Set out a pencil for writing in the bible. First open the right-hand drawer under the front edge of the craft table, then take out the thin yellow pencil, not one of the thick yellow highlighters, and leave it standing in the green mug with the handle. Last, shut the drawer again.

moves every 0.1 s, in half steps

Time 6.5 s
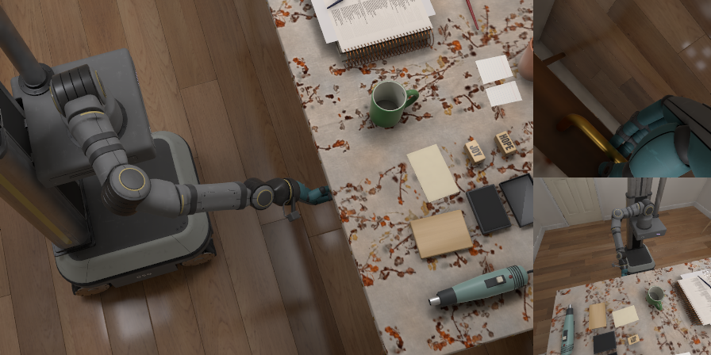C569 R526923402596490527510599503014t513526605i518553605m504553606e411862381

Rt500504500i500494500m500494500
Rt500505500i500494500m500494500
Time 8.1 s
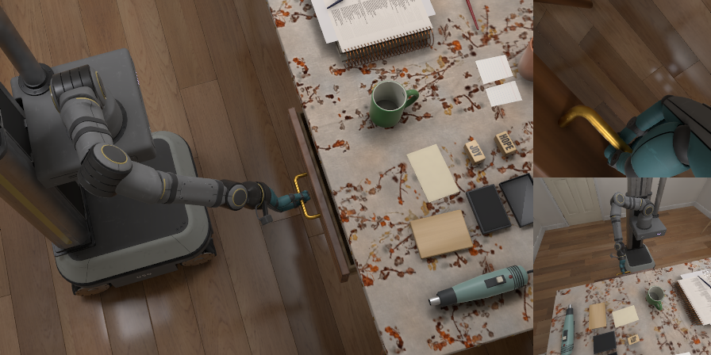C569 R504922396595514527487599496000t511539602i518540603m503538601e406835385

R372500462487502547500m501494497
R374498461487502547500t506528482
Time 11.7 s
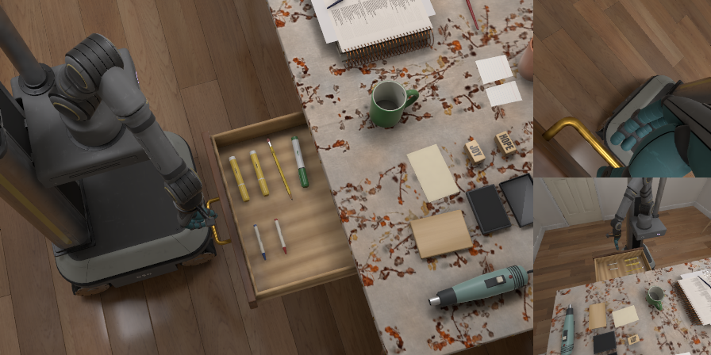C569 R448911381554583516421556474026t513521604i518558605m503563605e406803426

R509428507479484539500
R519448516478474526500
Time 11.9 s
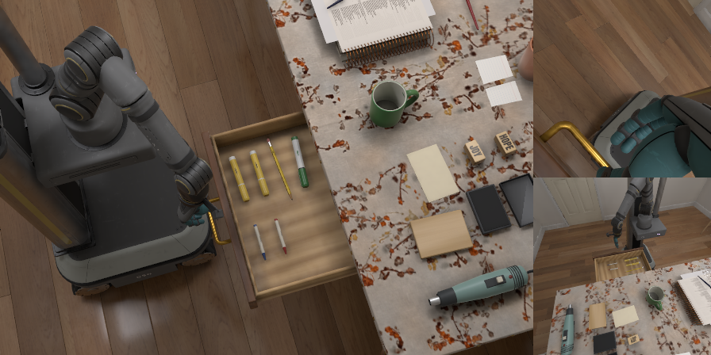C569 R448905381543589513416545468025t513521604i518558605m503560605e406802429

R527470528478464515500
R531490535481458506500
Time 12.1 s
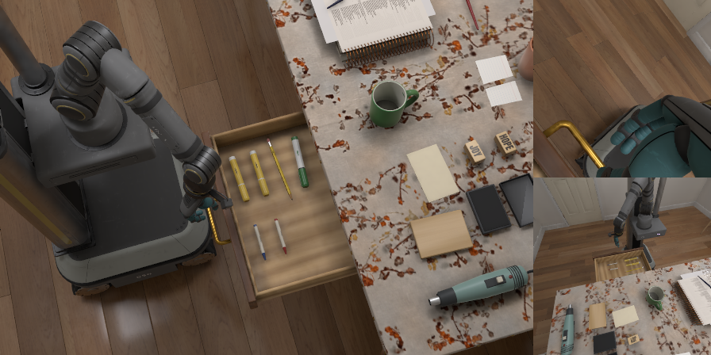C569 R450902382537592511417538459025t513521604i518558605m503559605e405802431

R533498538483454501500
R533500538484454498500
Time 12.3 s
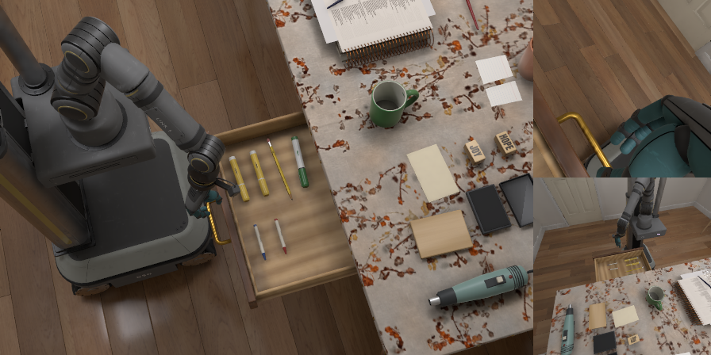C569 R453901385535593511423535447025t513521604i518558605m503559605e405801433

R535500538484452498500
R534500540484452498500
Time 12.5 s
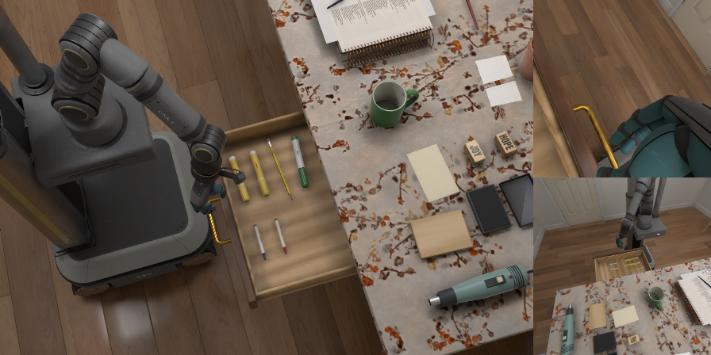C569 R455901388534593511429533438025t513521604i518558605m503559605e403800434

R534500540484454498500
R534500540484454498500
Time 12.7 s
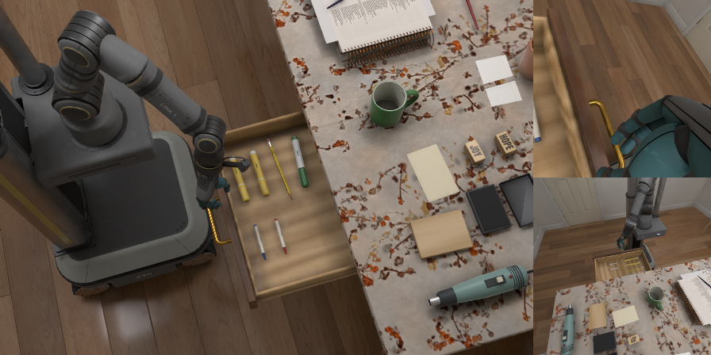C569 R458901392532594511441529425025t513521604i518558605m503559605e403800436

R533500538485454495500
R533500538485452495500
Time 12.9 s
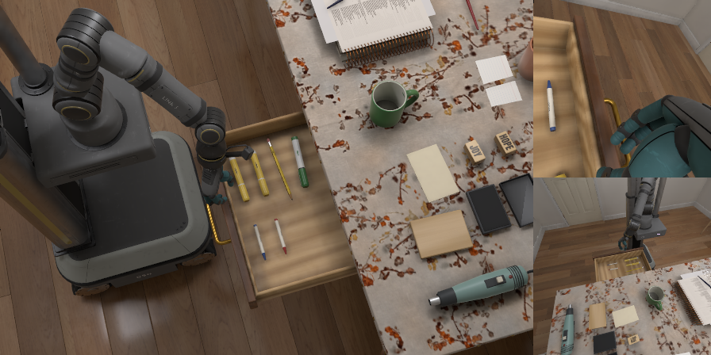C569 R461901395532594511451526417025t513521604i518558605m503559605e402800437

R533502538486452497500
R534500540484454498500
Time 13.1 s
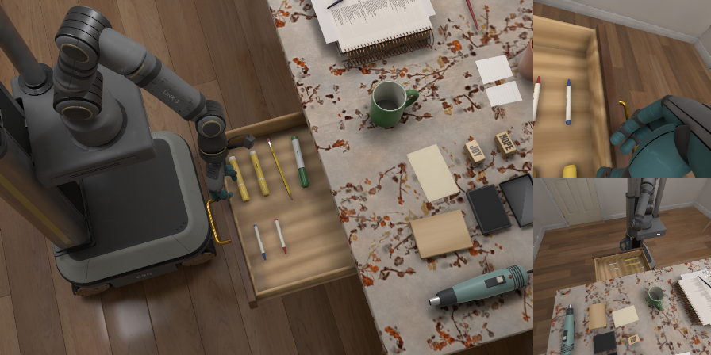C569 R463901398531594512464523410025t513521604i518558605m503559605e401799438

R534500540484454498500
R534500540483454496500
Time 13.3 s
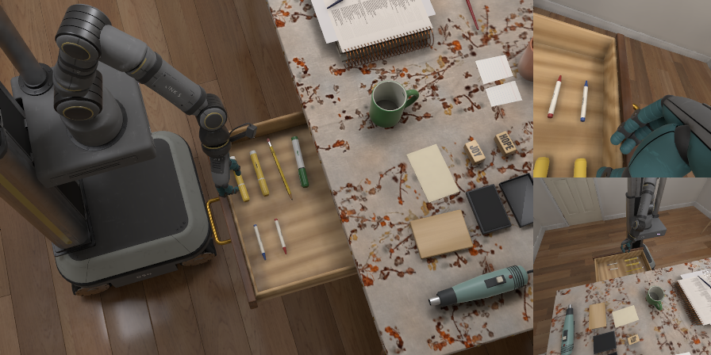C569 R466902401530595511476519405025t513521604i518558605m503559605e401799439

R533500538484454498500
R533502538484454498500
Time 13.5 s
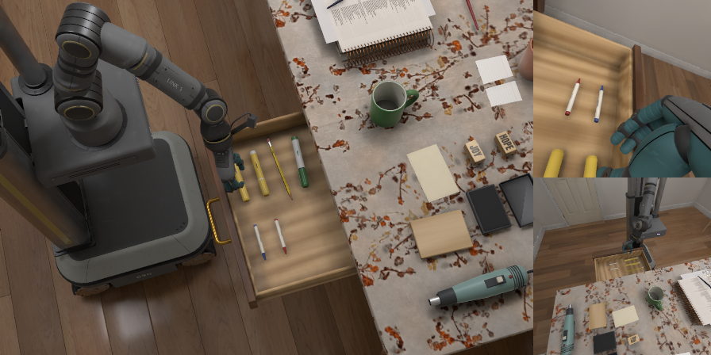C569 R469902404529595511489514402025t513521604i518558605m503559605e401799440

R535500538484452498500
R533502538484452498500
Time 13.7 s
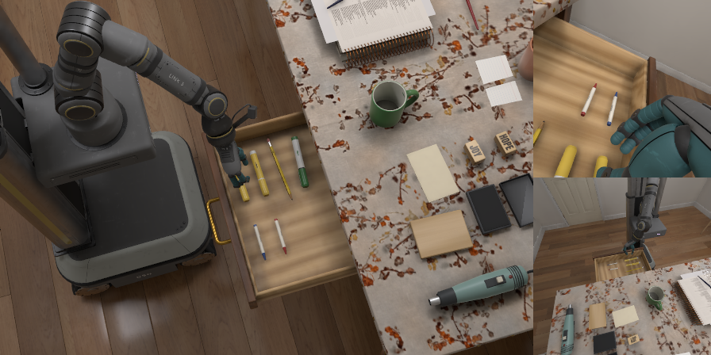C569 R472902408528595510502510401025t513521604i518558605m503559605e401799440

R533500538486452497500
R534500540485454495500
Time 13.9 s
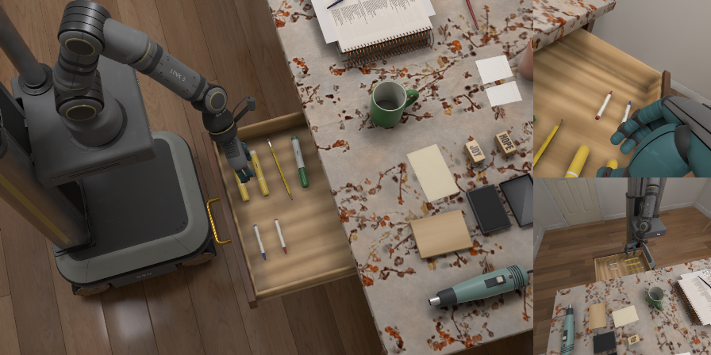C569 R474902411527596510516505401025t513521604i518558605m503559605e402800441

R534500540485454495500
R533502538483454496500
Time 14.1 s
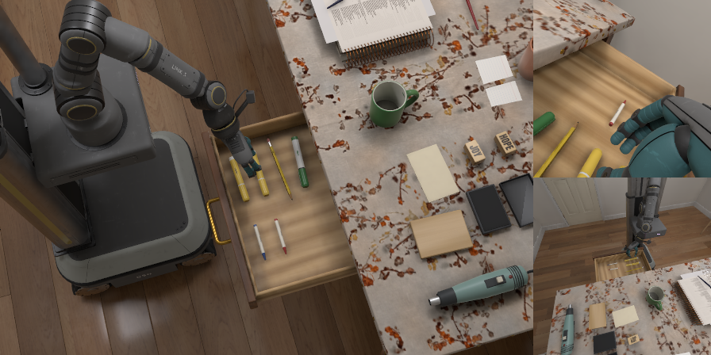C569 R477902414527596509528501404025t513521604i518558605m503559605e402800442

R533502538484454498500
R529500534487460499500
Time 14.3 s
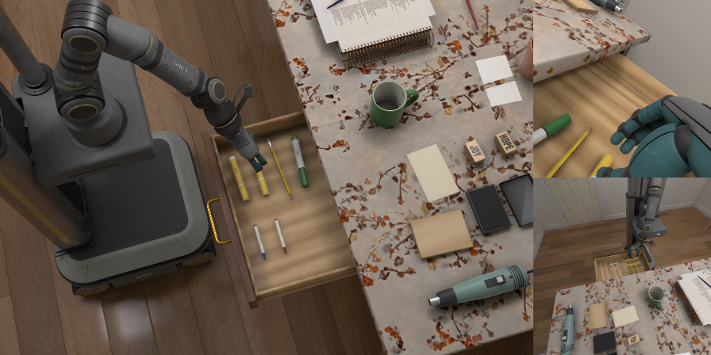C569 R480902417527596508541496409025t513521604i518558605m503559605e403800443

R525500529490466497500
R516500517495478498500
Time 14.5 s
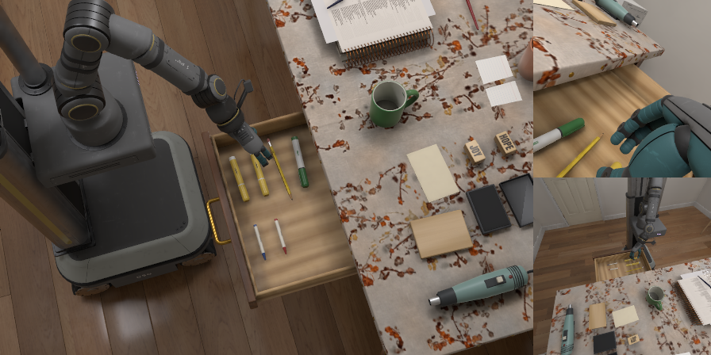C569 R482902419526596507550493414025t513521604i518558605m503559605e403800443

hold
hold
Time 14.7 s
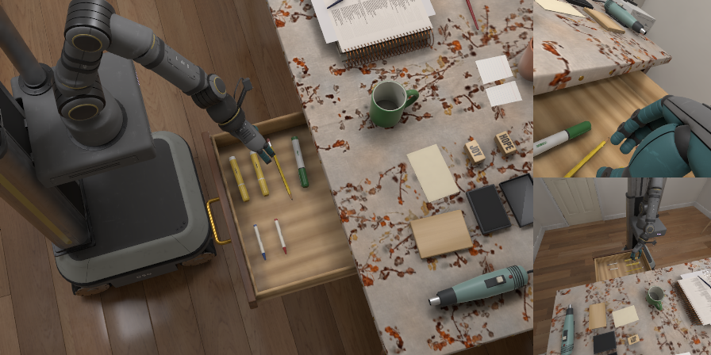C569 R483902421526596508554492416025t513521604i518558605m503559605e404800444

R500498500
hold
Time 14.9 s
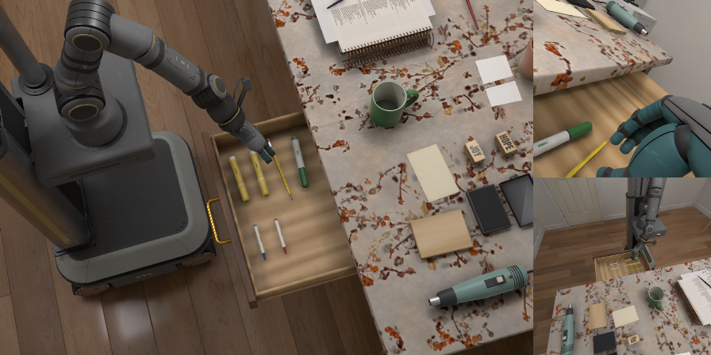C569 R483902421527596508555492417025t513521604i518558605m503559605e404800444

hold
Rt500498500i500502500m500499500
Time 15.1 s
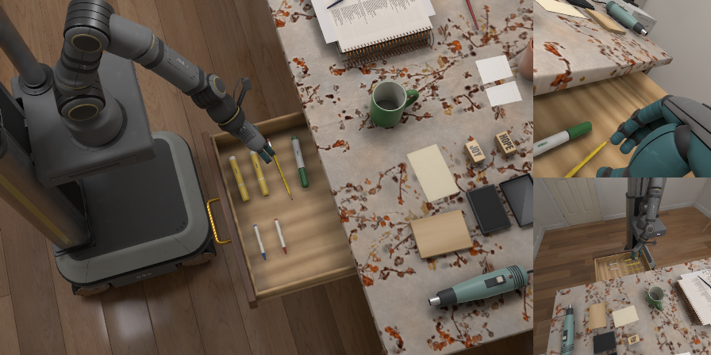C569 R483902421527596508554492417025t513521604i518558605m503559605e403800444

Rt500492502i499509502m500493497
Rt500482502i497520501m501484482
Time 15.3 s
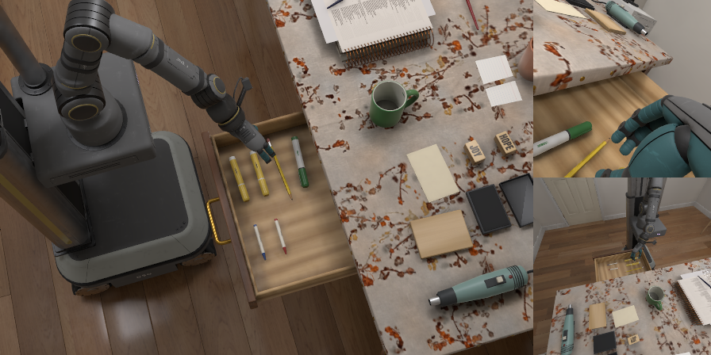C569 R483902421527596508554492417030t513516605i517564607m503555603e403800444

Rt500474500i496525499m502479466
Rt500477498i496521497m501486464
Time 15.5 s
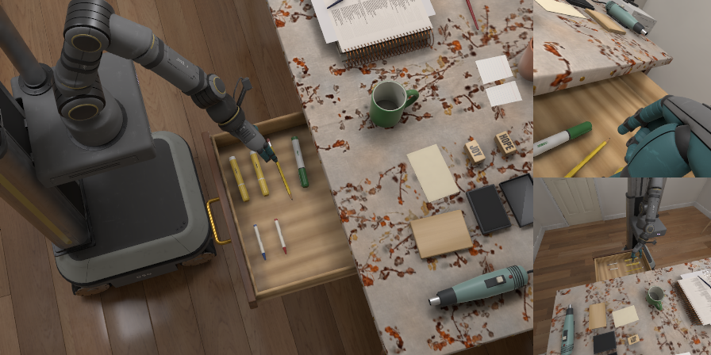C569 R483902421527596508554492417047t513500606i515581606m504539580e403800444

Rt500485497i497512497m501496478
Rm500499492
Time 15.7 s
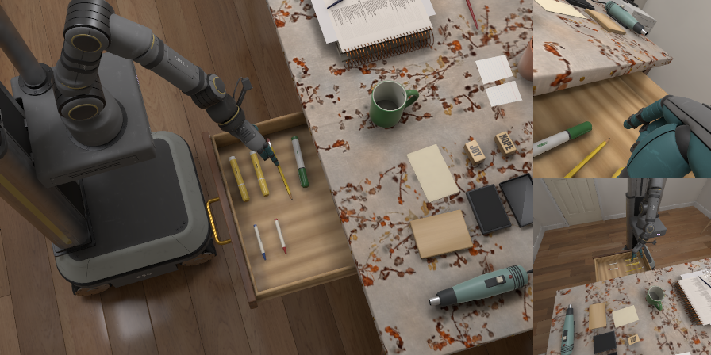C569 R483902421527596508554492417058t513491604i513588604m505537566e403800444

Rm500500496
Rm500499497
R503502501498494501500t500508500i500494501
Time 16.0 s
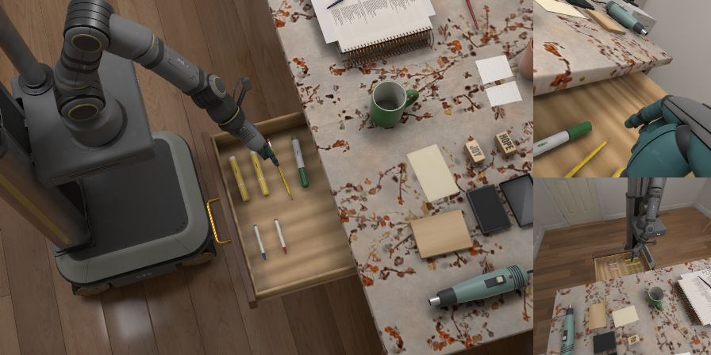C569 R483902421527596508554492417060t513490603i513589604m505537564e403800444

R503504503496486502500t500512497i500489497
R506508504495474504500t500515490i500488493
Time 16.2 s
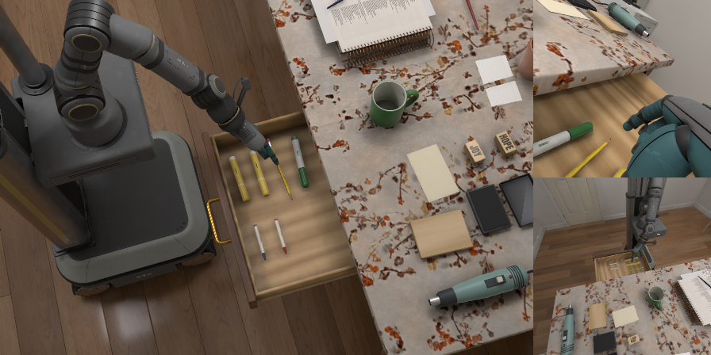C569 R483902421526596508557491418049t513497604i513582605m505536563e404800444

R506510504493464505500t500513487i500488487
R509512505492456506500t500510489i500490489
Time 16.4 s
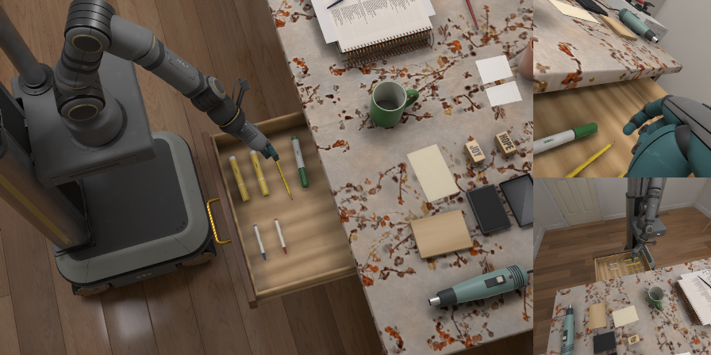C569 R483903421524597508564491424036t513506596i513573598m505536563e404800443

R507512508490452506500t501511495i501490494e508502473
R507514508490450506500t501511498i501490498e508502462
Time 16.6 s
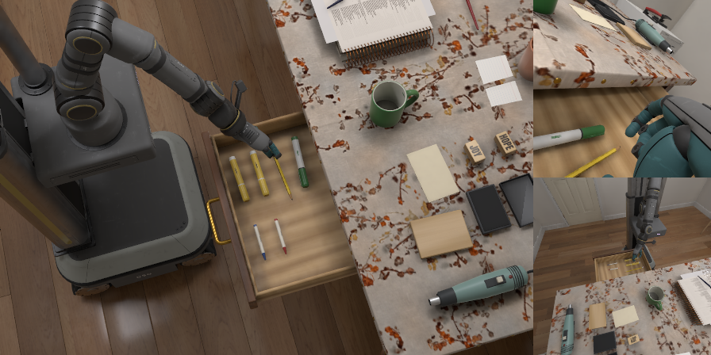C569 R484904422521597509574490433027t513512591i513567592m505536563e405801442

R509514507492450506500t501512500i501489500e508504451
R509514507492448506500t500505500i500498499e508506445
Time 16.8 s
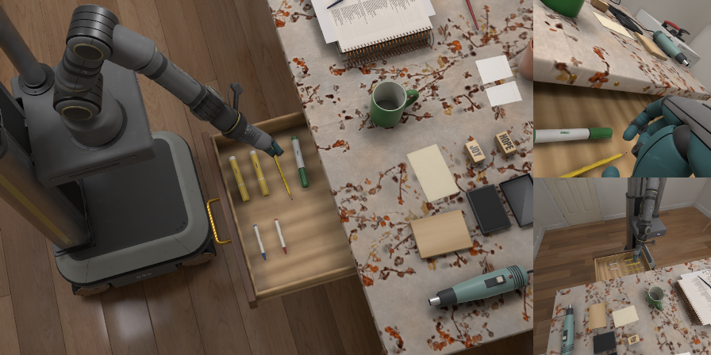C569 R484905422518598508582489444017t514519591i514560592m505536563e405801438

R510516509492448506500t500505498i501493497m500500498e508510434
R510518509492448506500t500496500i501496500m500500499e507514422
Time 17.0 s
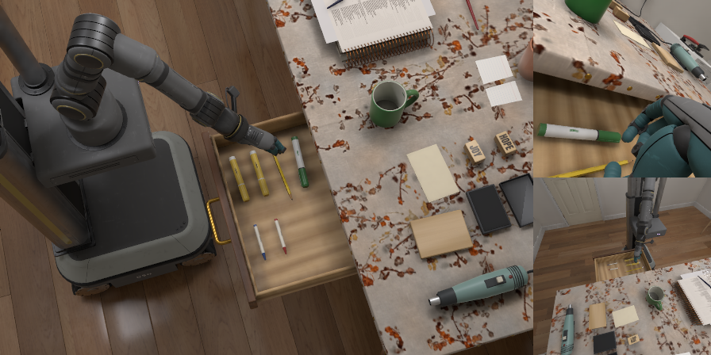C569 R485906423516598509588490454014t514521591i514559591m505536563e406801433

R510522509492450506500t500499500e505522407
R510522509492450506500t501501500m500500501e505528401
